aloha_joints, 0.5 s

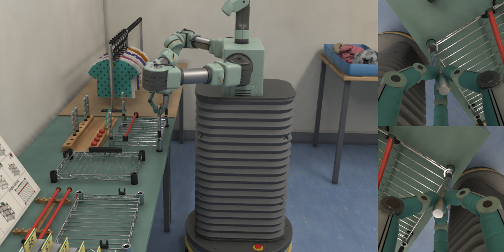R joints 92 49 -86 137 -133 114 50, 385 -198 196, 18 -1 -98, -98 0 -18, 10, tips 0 -13 145, 12 7 145, -10 6 145. L joints 93 35 -87 134 -132 114 62, 384 119 195, 17 0 -98, 98 0 17, 10, tips 0 12 145, 11 -7 145, -12 -7 145. Torso joints 275. Base. Camera 152 2045 850, 5 -93 -35, -100 -5 0
[1.628, 0.602, -1.519, 2.347, -2.312, 1.987, 1.088, 0.07, 0.000, 0.012, 0.145, 0.011, -0.007, 0.145, -0.012, -0.007, 0.145, 1.612, 0.851, -1.496, 2.399, -2.315, 1.996, 0.878, 0.07, 0.000, -0.013, 0.145, 0.012, 0.007, 0.145, -0.010, 0.006, 0.145, 0.275, 0.000, 0.000, 0.000]

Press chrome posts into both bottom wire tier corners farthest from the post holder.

[1.593, 0.608, -1.547, 2.353, -2.356, 1.967, 1.099, 0.08, 0.000, -0.008, 0.133, -0.014, 0.007, 0.127, 0.014, 0.008, 0.126, 1.573, 0.859, -1.519, 2.408, -2.365, 1.970, 0.893, 0.07, 0.000, 0.007, 0.133, -0.012, -0.009, 0.127, 0.014, -0.008, 0.126, 0.275, 0.000, 0.000, 0.000]
